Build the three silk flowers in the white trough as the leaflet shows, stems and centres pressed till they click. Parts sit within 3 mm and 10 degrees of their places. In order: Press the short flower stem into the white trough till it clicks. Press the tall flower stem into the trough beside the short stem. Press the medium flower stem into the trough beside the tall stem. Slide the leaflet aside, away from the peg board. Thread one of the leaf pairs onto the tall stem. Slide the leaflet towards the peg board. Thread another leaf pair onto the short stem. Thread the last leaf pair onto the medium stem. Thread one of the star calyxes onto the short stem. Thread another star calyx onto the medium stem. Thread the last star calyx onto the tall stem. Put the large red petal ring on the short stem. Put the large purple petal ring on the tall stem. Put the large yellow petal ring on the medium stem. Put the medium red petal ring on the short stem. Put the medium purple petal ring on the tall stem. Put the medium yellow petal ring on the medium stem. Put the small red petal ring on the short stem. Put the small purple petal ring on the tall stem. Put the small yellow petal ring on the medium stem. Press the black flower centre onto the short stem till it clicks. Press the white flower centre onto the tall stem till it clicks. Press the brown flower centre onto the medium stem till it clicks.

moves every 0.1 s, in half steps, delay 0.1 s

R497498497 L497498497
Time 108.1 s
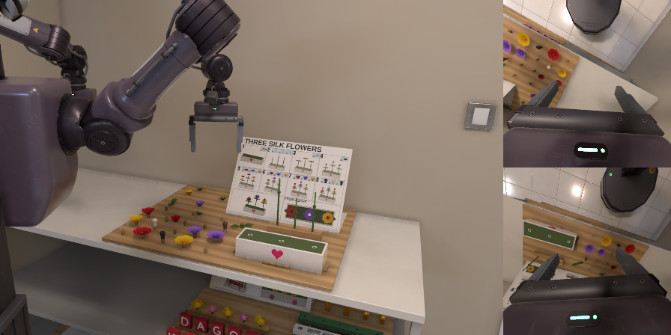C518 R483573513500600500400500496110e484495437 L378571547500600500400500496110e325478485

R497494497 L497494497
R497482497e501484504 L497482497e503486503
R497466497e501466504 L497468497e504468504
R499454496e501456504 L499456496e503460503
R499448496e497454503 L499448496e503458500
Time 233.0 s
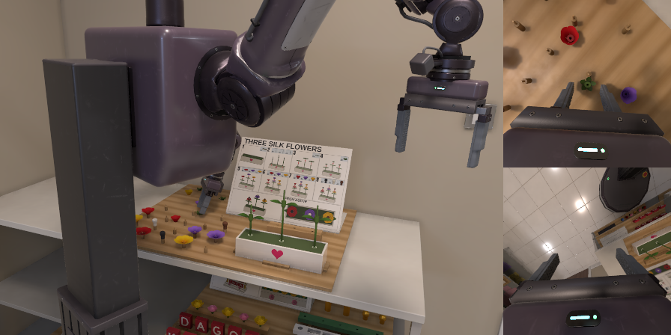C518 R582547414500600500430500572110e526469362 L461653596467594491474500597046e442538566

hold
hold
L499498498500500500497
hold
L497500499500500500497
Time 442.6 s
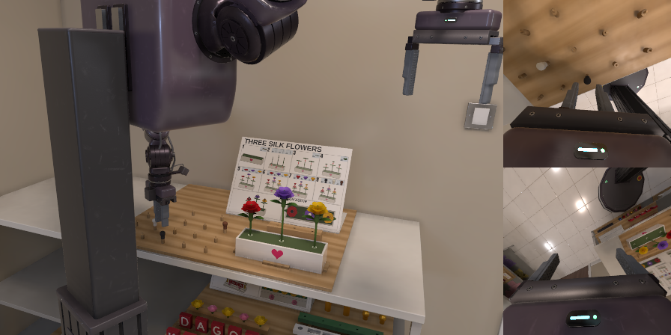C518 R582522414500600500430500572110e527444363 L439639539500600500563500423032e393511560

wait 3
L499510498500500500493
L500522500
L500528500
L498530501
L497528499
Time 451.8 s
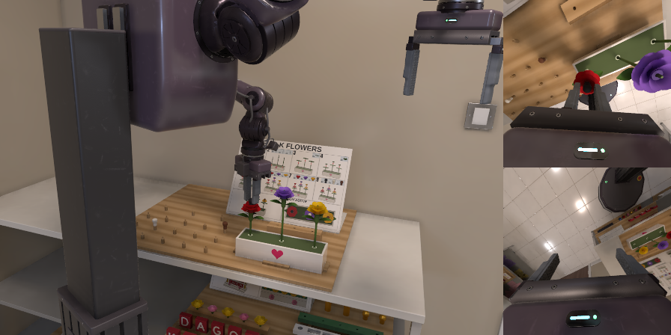C518 R582522414499600500430500572110e526444363 L507614528500600500563500423027e450514563

hold
L498496501
L498492501
L496482501
L494474502500500500504
L490468503
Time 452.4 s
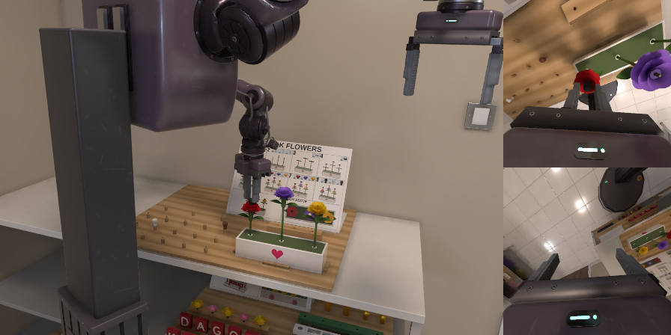C518 R582522414499600500430500572110e526444363 L507611528500600500563500423027e449513564

L481466506
L466472513
L453480519
L435496526
L421512530
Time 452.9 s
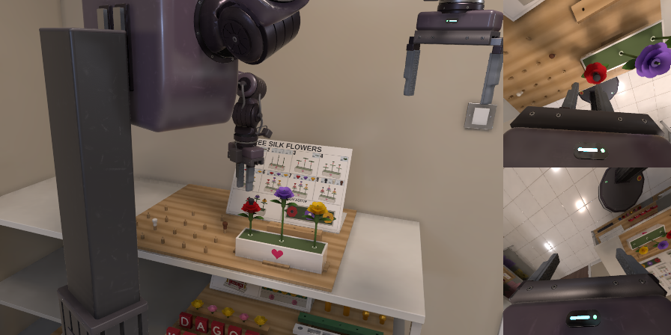C518 R582522414499600500430500572110e526444363 L499604532500600500563500423031e438509568

L413526535
L407536539e413492502
L407542539e413494495
L407544539e415496489
L407546537e417500482
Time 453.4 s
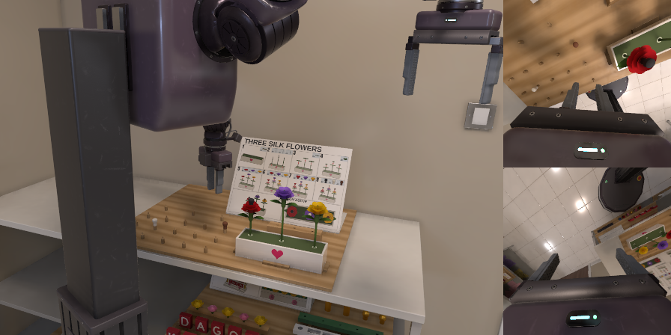C518 R582522414499600500430500572110e526444363 L472615543500600500563500423031e413508567

L407548537e420498479
L407548539
L407546539
L409546538
L411544536
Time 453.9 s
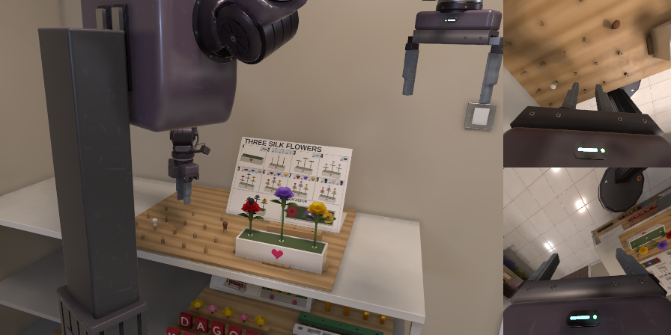C518 R582522414500600500430500572110e527444363 L446629554500600500563500423031e393506561

L420540533
L429536528
L444528523
L459518517
L476510510
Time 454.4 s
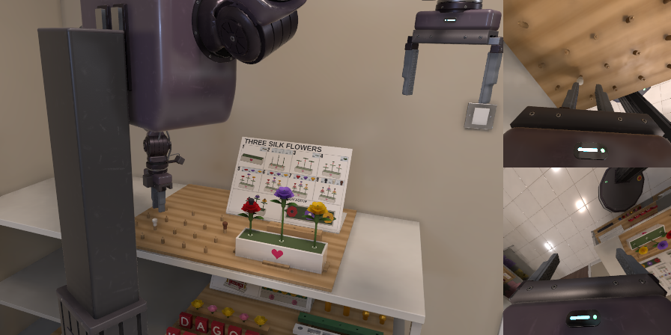C518 R582522414500600500430500572110e527444363 L430637562500600500563500423031e387506557

L487506504
hold
hold
hold
hold
hold
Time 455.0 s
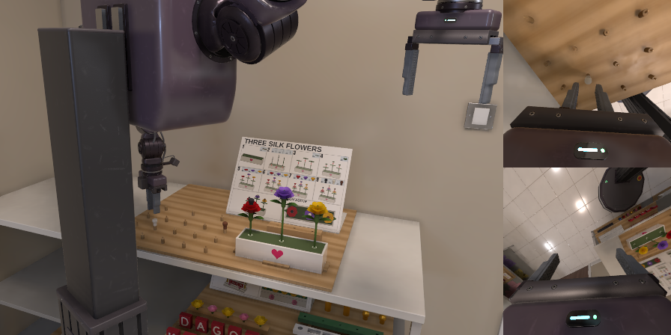C518 R582522414500600500430500572110e527444363 L427639563500600500563500423031e386506557

L501498497
hold
L501500497
hold
hold
L499498498
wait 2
L499510498500500500494
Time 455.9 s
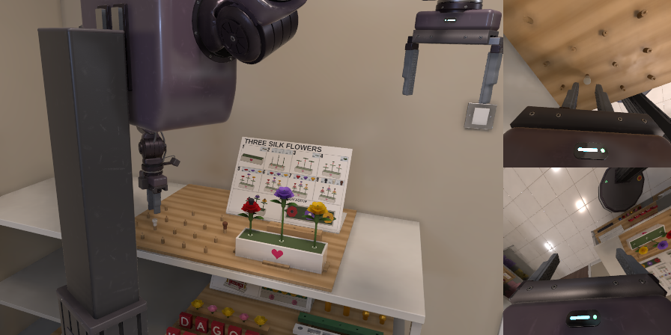C518 R582522414500600500430500572110e527444363 L428639563500600500563500423031e387506557

L499522498
L499530496
L497532499
L498526501
L499518498
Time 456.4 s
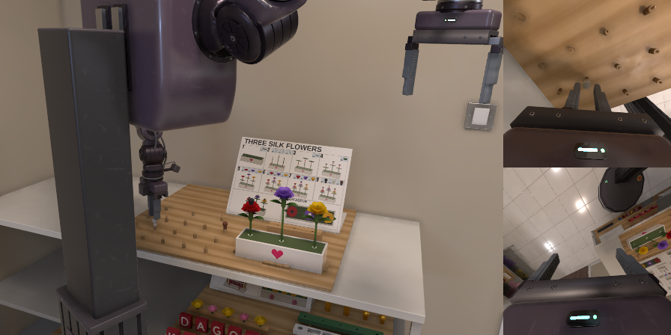C518 R582522414500600500430500572110e527444363 L428646562500600500563500423025e391510559

L499510496
hold
hold
L500498500500500500475
hold
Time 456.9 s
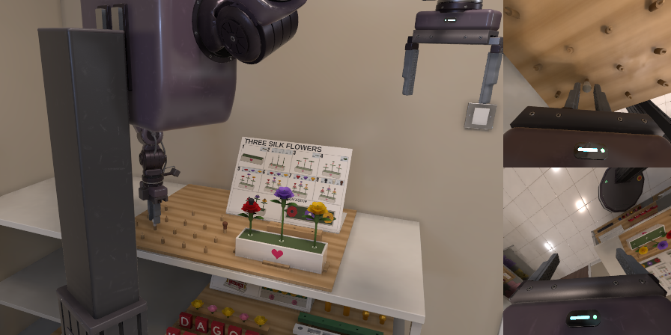C518 R582522414500600500430500572110e527444363 L428648562500600500563500423025e392511559

hold
hold
hold
hold
hold
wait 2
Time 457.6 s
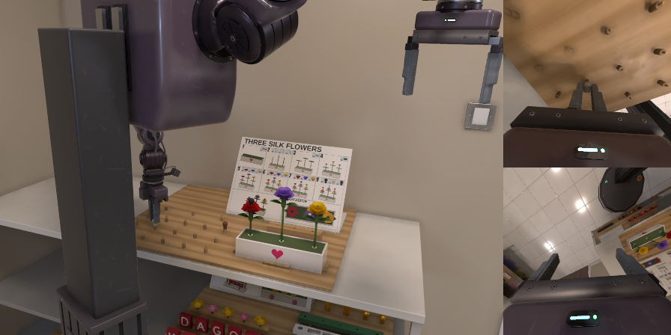C518 R582522414500600500430500572110e527444363 L427648562500600500563500423015e392511559

hold
L497500499
hold
L497498499
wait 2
L499492498
L499484498
L497476499
L499472498
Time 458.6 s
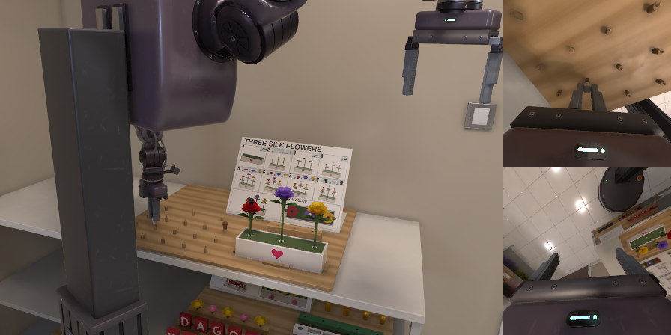C518 R582522414500600500430500572110e527444363 L427644562500600500563500423015e390509559

L501478497
L505490496
L513490494
L526484488
L538476482
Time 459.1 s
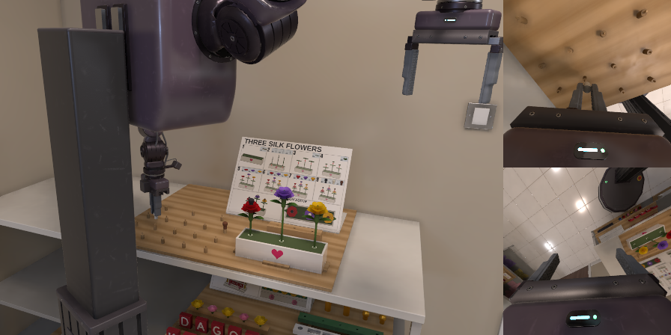C518 R582522414500600500430500572110e527444363 L431640561500600500563500423015e389508558

L551468476
L562458470
L572454467
L579450465e540498521
L583448464
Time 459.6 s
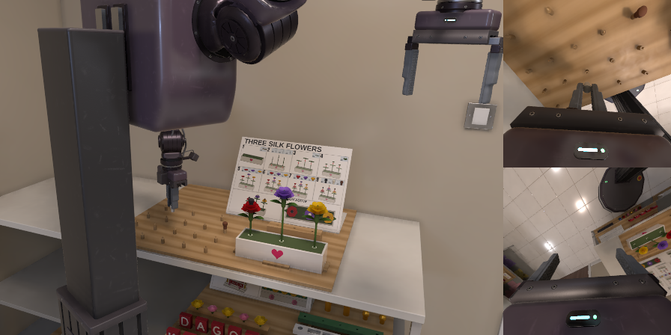C518 R582522414500600500430500572110e527444363 L451627552500600500563500423015e395507561

L583448464
L583448464
L583446464
L582446462
L582448462
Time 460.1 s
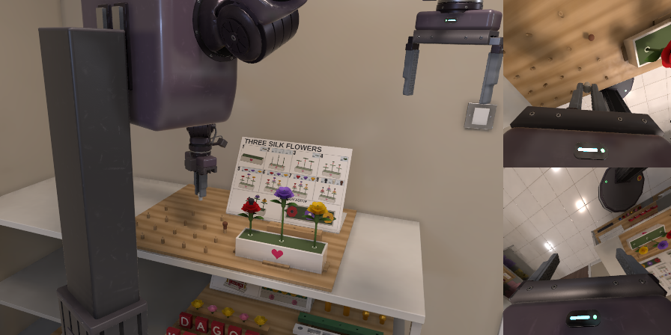C518 R582522414500600500430500572110e527444363 L473614543500600500563500423015e412509567

L581448465
L581448465e592490507
L582448462e601478502
L582446462e606456497
L583448464e601450490
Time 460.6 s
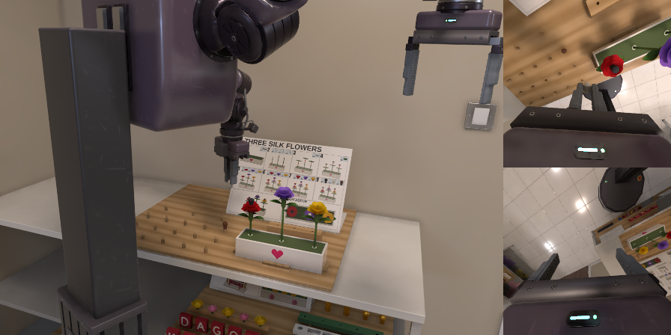C518 R582522414500600500430500572110e527444363 L497599533499600500563500423015e438503568

L583454464e599452480
L583460464e594458473
L581468465e587464465
L575478466e577468464
L565488472e564486464
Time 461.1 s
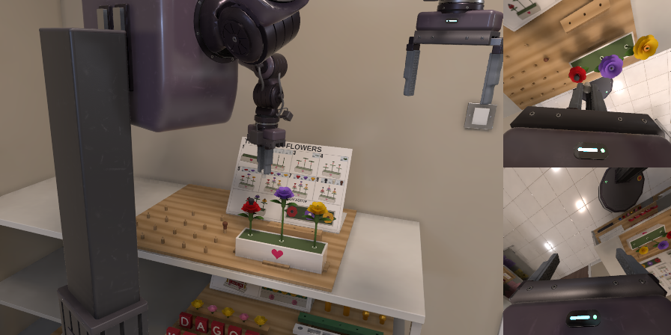C518 R582522414500600500430500572110e526444363 L520589523499600500563500423015e463492560

L552498478e551502468
L535504485e535508477
L522506489e526504482
L509506495e514504491
Re507500502 L502504499
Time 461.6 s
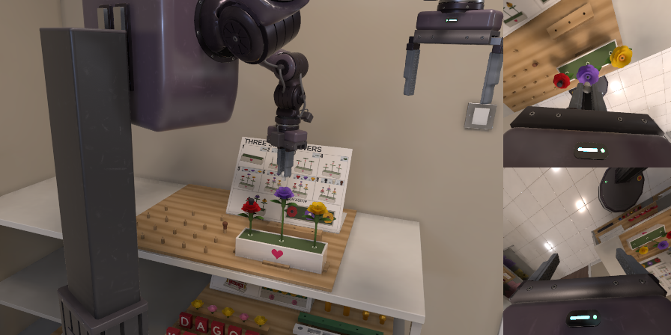C518 R582522414499600500430500572110e527444362 L530590519499600500563500423015e472492555

hold
hold
hold
hold
L497500499
hold
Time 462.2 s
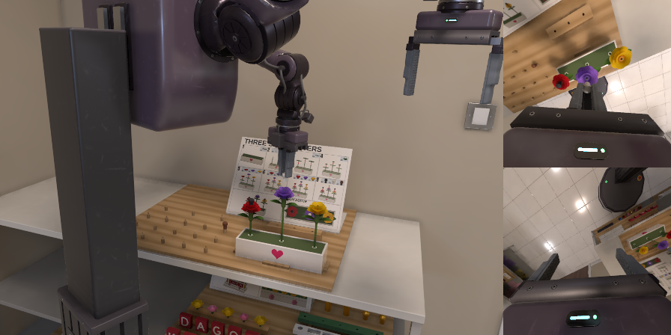C518 R582522414500600500430500572110e526444362 L530591519499600500563500423015e472493555

hold
hold
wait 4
L494498502
hold
hold
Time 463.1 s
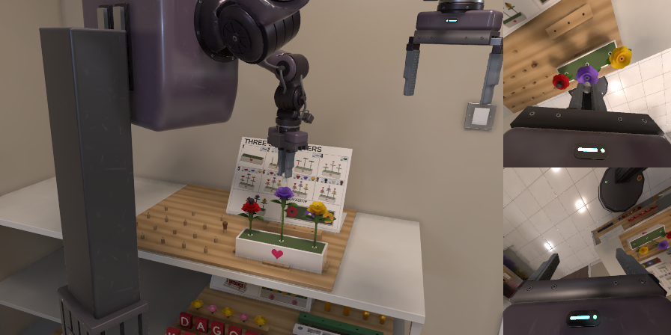C518 R582522414499600500430500572110e526444362 L530591519500600500563500423015e472493555

hold
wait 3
L497516499
L498530501
L498530501
L498522501
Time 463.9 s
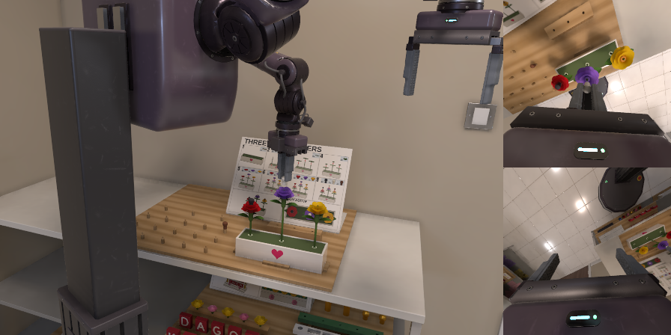C518 R582522414500600500430500572110e526444362 L530595519499600500563500423015e473496554

L496516499
L496510499
hold
hold
hold
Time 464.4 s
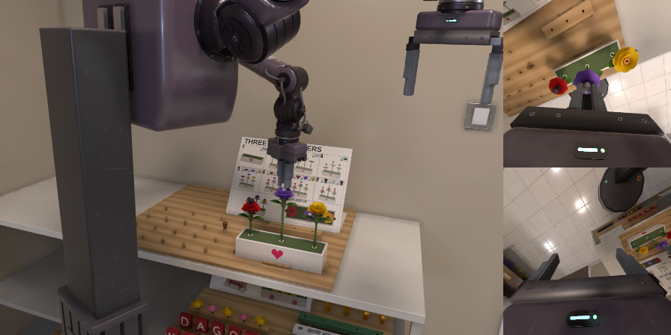C518 R582522414499600500430500572110e526444362 L530598519500600500563500423015e473498554

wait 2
L498504501
L498508501
L496512499
L496514499
L496510501
L496504499
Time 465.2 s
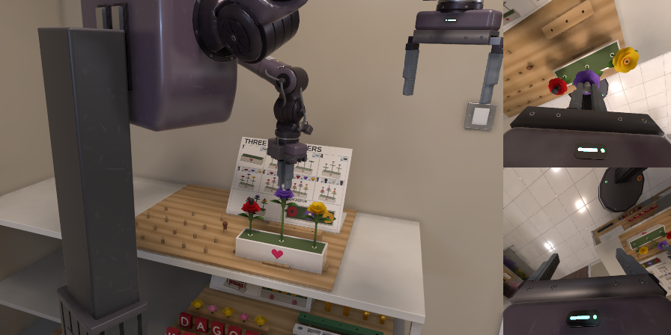C518 R582522414500600500430500572110e527444363 L530599519500600500564500423015e473498554

L496500499
L496496499
L496494499
hold
hold
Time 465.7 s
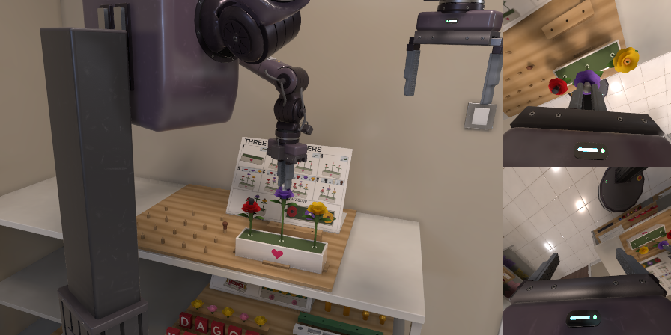C518 R582522414499600500430500572110e526444362 L530599519500600500563500423015e473498554

L497496499
L497498499500500500512
hold
hold
hold
L496500501
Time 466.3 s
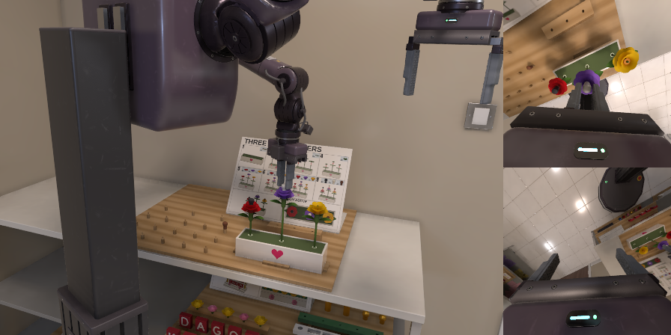C518 R582522414499600500430500572110e526444362 L530599519499600500563500423027e473498554

hold
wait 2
L496496499
L496492501
L499484504
L501476510500500500504e502478499
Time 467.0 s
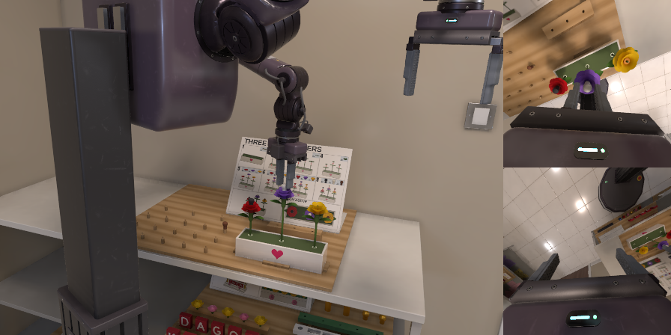C518 R582522414499600500430500572110e526444362 L530597520499600500563500423027e473497554

L500468521e495476506
L499468530e488478510
L493474540e481484514
L487486546
L475506549
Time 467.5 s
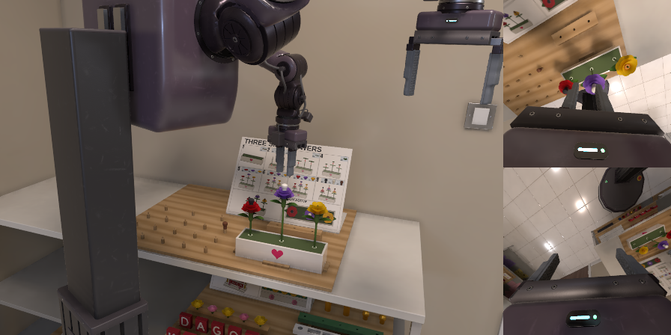C518 R582522414499600500430500572110e526445362 L529591530499600500563500423031e468492557

L463526551
L450546547
L440560544
L431570540
L429576541
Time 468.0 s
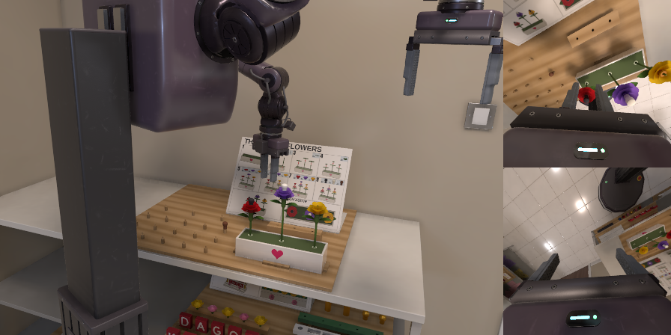C518 R582522414499600500430500572110e526445362 L516604542499600500563500423031e456498564

L428578539e456532514
L428576539e455530512
L431576540e457532509
L432576538e452542506
L438566536e455540503
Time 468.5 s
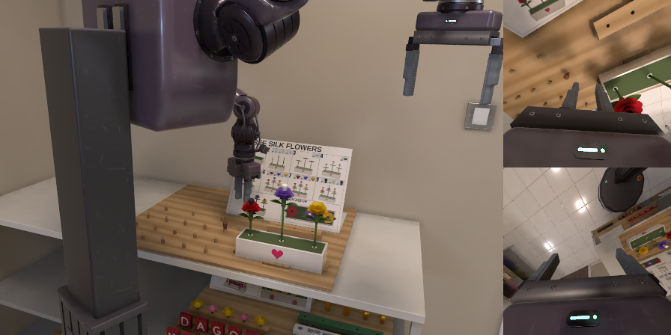C518 R582522414500600500430500572110e526444362 L497626553499600500563500423031e443508567

L445558532e465532500
L457544524e472528498
L467532516e476526497
L480520510e484518496
L489510504
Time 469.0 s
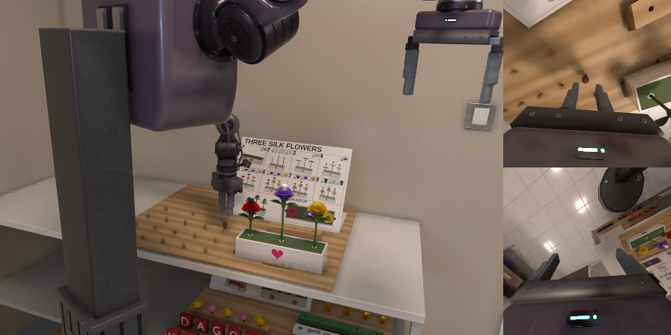C518 R582522414500600500430500572110e527444362 L486638559499600499563500423031e435515567

hold
hold
L498500501
L498500501
hold
hold
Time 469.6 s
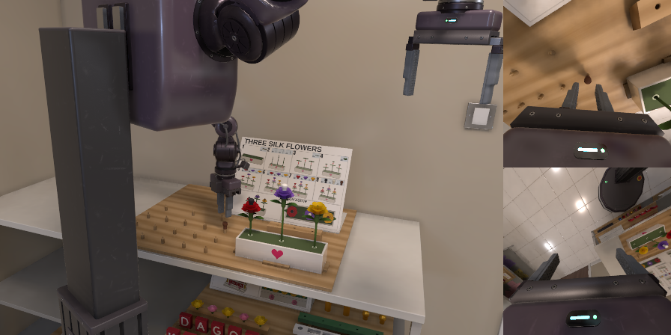C518 R582522414500600500430500572110e527444362 L486639559499600500563500423031e435515566

hold
hold
hold
hold
L499498498
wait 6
L498510501501500497494
L498522501
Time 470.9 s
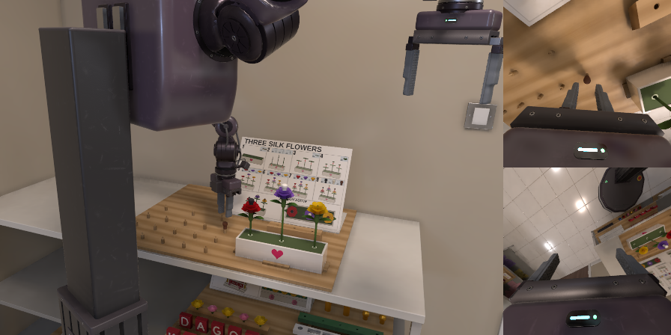C518 R582522414500600500430500572110e527444362 L487640559500600500563500423031e435516566

L498530501500500500500
L500532500
L499528498
L497520499
hold
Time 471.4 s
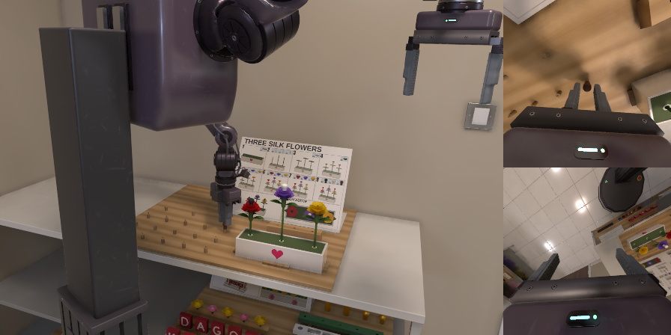C518 R582522414499600500430500572110e527444362 L487648559500600500563500423025e438521564

L498500501
L498498501500500500475
hold
hold
hold
hold
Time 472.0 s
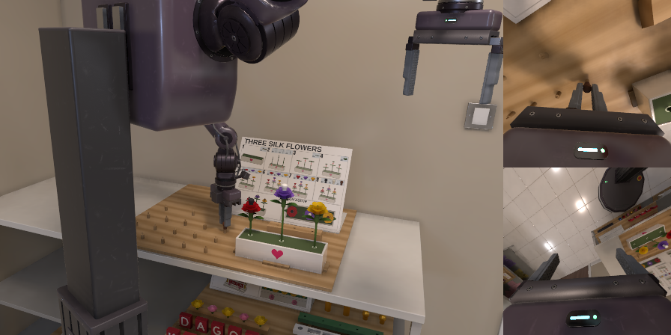C518 R582522414500600500430500572110e527444362 L487648560500600500563500423015e438521564

hold
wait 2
L497492499
L498484501
L498476501
L499472498
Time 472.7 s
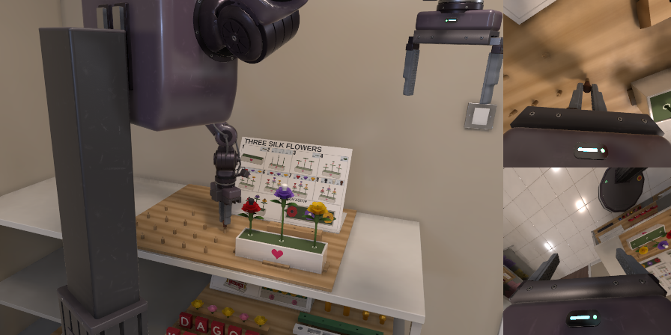C518 R582522414500600500430500572110e527444362 L487644560500600500563500423015e437519565

L499480498
L504488499
L513488494
L522480491
L533470486
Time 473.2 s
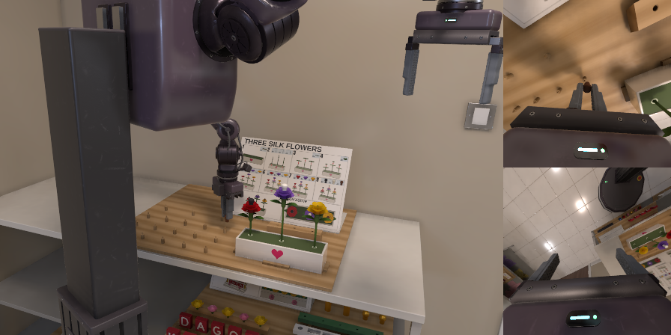C518 R582522414500600500430500572110e527444362 L490640559500600500563500423015e437517566

L547458481
L560448477
L568442475e553478494
L575436473
L577434470
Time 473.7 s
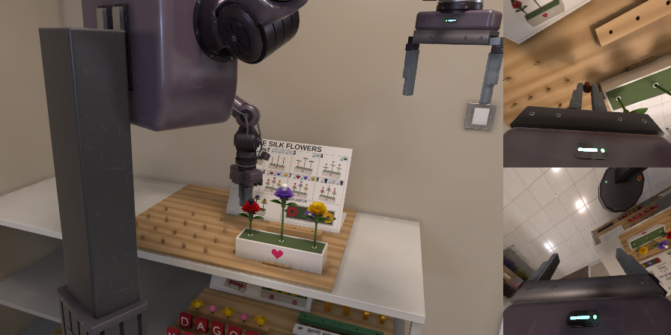C518 R582522414500600500430500572110e527444362 L507625552500600500563500423015e448512565

L577434470
L577434470
L577434470
L575436466
L573442459
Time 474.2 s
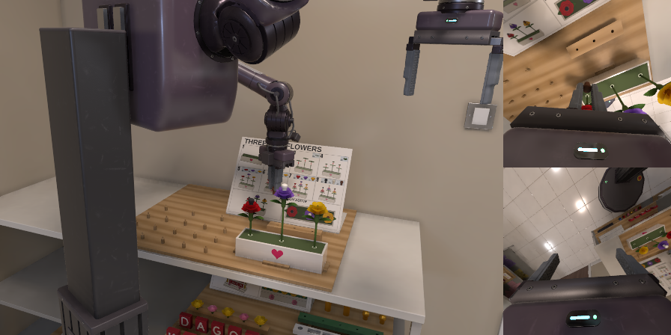C518 R582522414500600500430500572110e526444362 L530607544500600500563500423015e465506559

L569448452
L561456439e565480453
L555466429e563468447
L547478423
L537488424
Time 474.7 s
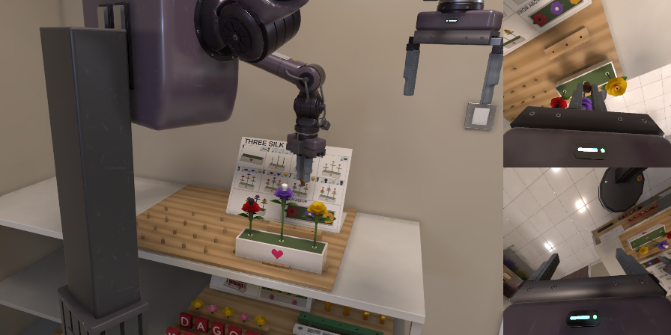C518 R582522414499600500430500572110e526444362 L547597526500600500563500423015e482500546

L527496431
L520504442
L510508457
L504508472
L502506485
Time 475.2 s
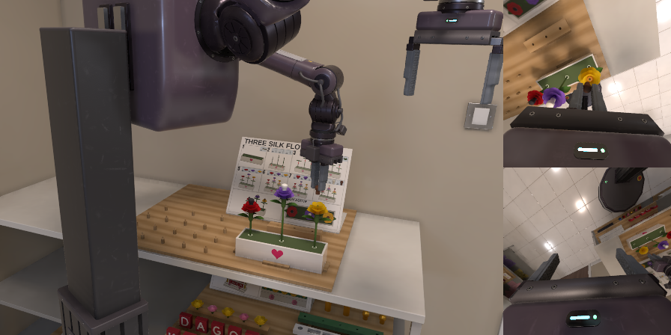C518 R582522414500600500430500572110e526444362 L553598511500600500563500423015e489502537

L499504496
hold
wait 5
L496498499
hold
hold
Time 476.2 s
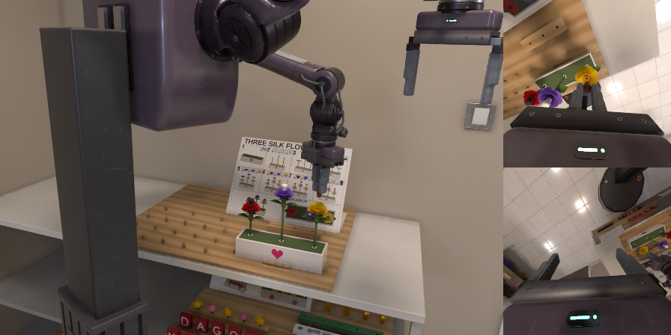C518 R582522414499600500430500572110e526444362 L553598511500600500563500423015e489502536

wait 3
L496514501
L496528501
L496528499
L496522499
L496516499
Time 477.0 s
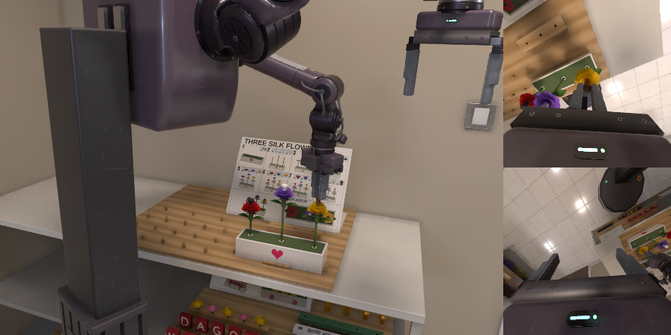C518 R582522414499600500430500572110e526444362 L553604511500600500563500423015e489506535

L496510501
L496504501
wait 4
L496502501
L496508501
L496510499
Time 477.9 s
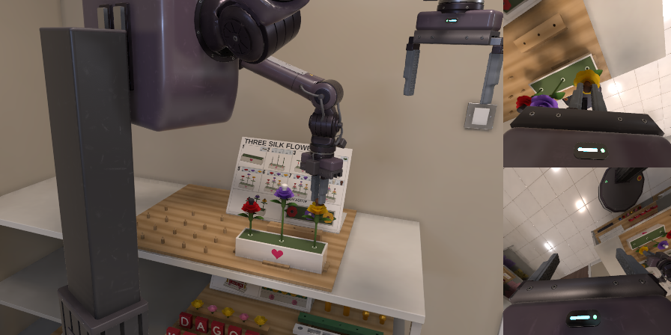C518 R582522414500600500430500572110e526444362 L553606511500600500563500423015e490507534

L496514499
L496510499
L496504499
L496498501
L496494499
